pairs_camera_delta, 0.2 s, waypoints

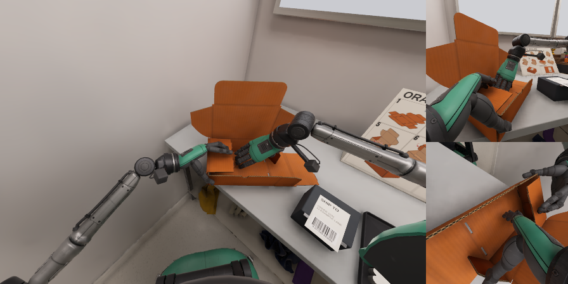R 182 64 550, 25 27 93, -91 39 13, 96, tips 15 -37 106, 21 130 108, 4 130 108, -13 131 104, -30 124 84. L 23 82 467, 76 52 39, -50 85 -14, 96, tips 16 8 123, 21 -106 124, 4 -106 125, -13 -107 122, -28 -104 102. Base. Head -9 40. Camera 1279, 2 -67 -74

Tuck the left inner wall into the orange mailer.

R: position x=+3 y=+8 z=+10 rotation rx=+0.0 ry=+1.9 rz=-2.4 thumb thumb_x=+0 thumb_y=+3 thumb_z=+2 index index_x=+10 index_y=-2 index_z=+2 middle middle_x=+0 middle_y=+0 middle_z=+1 ring ring_x=+0 ring_y=+0 ring_z=+0 little little_x=+0 little_y=+1 little_z=-1 | L: position x=-9 y=+0 z=+7 rotation rx=+1.9 ry=-1.7 rz=+7.0 thumb thumb_x=-1 thumb_y=-1 thumb_z=+0 index index_x=+0 index_y=+0 index_z=+0 ring ring_x=-1 ring_y=+1 ring_z=+0 little little_x=+0 little_y=+0 little_z=+0 | base forward=+0 left=+0 turn_left=+0.0
